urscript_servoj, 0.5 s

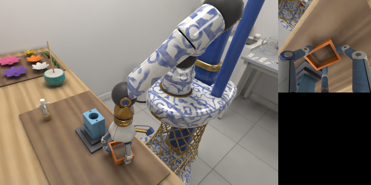R joints -52 43 -50 120 53 41 -46, 446 80 43, 0 1 -100, 97 23 1, 73, tips 0 -45 146, 36 21 146, -40 24 146. Torso joints 493. Base. Camera 706 392 602, -58 -57 -59, -74 66 9
servoj([-0.9056, 0.7524, -0.8652, 2.0993, 0.9205, 0.7211, -0.8106])
rq_move(124)
set_thumb([0.000, -0.045, 0.146])
set_index([0.036, 0.021, 0.146])
set_middle([-0.040, 0.024, 0.146])
set_torso([0.493])
set_base([0.000, 0.000, 0.0000])

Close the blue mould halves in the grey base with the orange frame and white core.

servoj([-0.9926, 0.5573, -1.1025, 2.0321, 0.6340, 0.9409, -0.8205])
rq_move(151)
set_thumb([0.000, -0.028, 0.143])
set_index([0.017, 0.009, 0.141])
set_middle([-0.019, 0.011, 0.142])
